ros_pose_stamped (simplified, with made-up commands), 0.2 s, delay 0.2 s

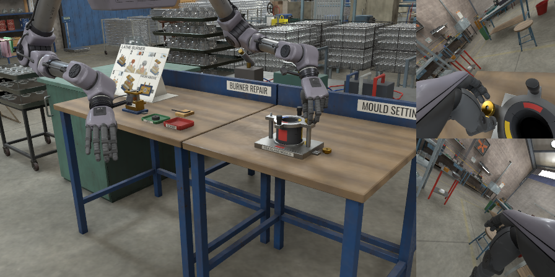R 282 -264 142, 26 -13 -96, 87 -40 30, 96, tips 15 -12 123, 26 105 124, 5 106 125, -16 106 122, -40 102 103. L 395 413 125, -2 1 -100, -87 49 2, 37, tips 15 -20 124, 23 -73 126, 5 -72 125, -11 -40 65, -27 -38 59. Base. Camera 1282 -689 552, -75 57 -33, 61 79 -4
right_pose: {position: {x: 0.2819, y: -0.2637, z: 0.1415}, orientation: {x: 0.834, y: 0.531, z: 0.076, w: 0.129}}
right_gripper: {position: 0.0960}
right_thumb: {thumb_x: 0.0150, thumb_y: -0.0121, thumb_z: 0.1231}
right_index: {index_x: 0.0259, index_y: 0.1054, index_z: 0.1244}
right_middle: {middle_x: 0.0050, middle_y: 0.1063, middle_z: 0.1253}
right_ring: {ring_x: -0.0161, ring_y: 0.1062, ring_z: 0.1217}
right_little: {little_x: -0.0397, little_y: 0.1020, little_z: 0.1032}
left_pose: {position: {x: 0.3953, y: 0.4134, z: 0.1255}, orientation: {x: 0.506, y: -0.863, z: -0.008, w: 0.007}}
left_gripper: {position: 0.0373}
left_thumb: {thumb_x: 0.0151, thumb_y: -0.0203, thumb_z: 0.1241}
left_index: {index_x: 0.0228, index_y: -0.0727, index_z: 0.1257}
left_middle: {middle_x: 0.0050, middle_y: -0.0724, middle_z: 0.1251}
left_ring: {ring_x: -0.0113, ring_y: -0.0403, ring_z: 0.0651}
left_little: {little_x: -0.0271, little_y: -0.0379, little_z: 0.0589}
base: {forward: 0.0000, left: 0.0000, turn_left: 0.000}

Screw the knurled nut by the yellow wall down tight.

right_pose: {position: {x: 0.2822, y: -0.2641, z: 0.1418}, orientation: {x: 0.834, y: 0.531, z: 0.076, w: 0.130}}
left_pose: {position: {x: 0.3950, y: 0.4125, z: 0.1263}, orientation: {x: 0.814, y: -0.581, z: -0.004, w: 0.001}}
left_gripper: {position: 0.0371}
left_thumb: {thumb_x: 0.0151, thumb_y: -0.0206, thumb_z: 0.1241}
left_index: {index_x: 0.0228, index_y: -0.0725, index_z: 0.1259}
left_middle: {middle_x: 0.0050, middle_y: -0.0723, middle_z: 0.1252}
left_ring: {ring_x: -0.0114, ring_y: -0.0403, ring_z: 0.0661}
left_little: {little_x: -0.0272, little_y: -0.0381, little_z: 0.0595}
base: {forward: 0.0000, left: 0.0002, turn_left: 0.000}
